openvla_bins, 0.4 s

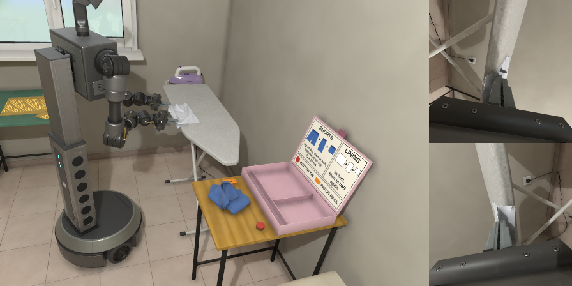R -245 -137 1972, 85 5 53, -31 86 41, 2. L -315 -264 2162, 91 15 40, 33 -84 -44, 2. Base. Camera 1049, 9 -84 -53

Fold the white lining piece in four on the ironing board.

123 135 128 133 140 122 0 123 134 131 132 130 115 0 128 128 128
